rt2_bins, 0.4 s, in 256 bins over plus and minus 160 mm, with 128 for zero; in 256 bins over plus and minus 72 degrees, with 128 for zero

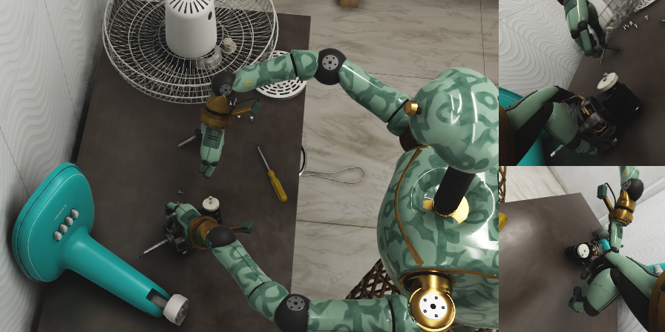R 499 -175 75, 15 -7 -99, 11 99 -6, 9, tips 14 24 91, 15 54 91, 5 37 63. L 530 -36 48, 15 -10 -98, -68 71 -18, 71, tips 3 1 103, 19 -84 106, 4 -81 105. Camera 373 714 1615, 2 -50 -86, -100 -9 3

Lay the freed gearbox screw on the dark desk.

0 152 137 120 130 126 100 227 128 128 128 128 128 128 128 128 128 128 128 128 128 128 128 78 128 128 128 128 128 128 128 128 128
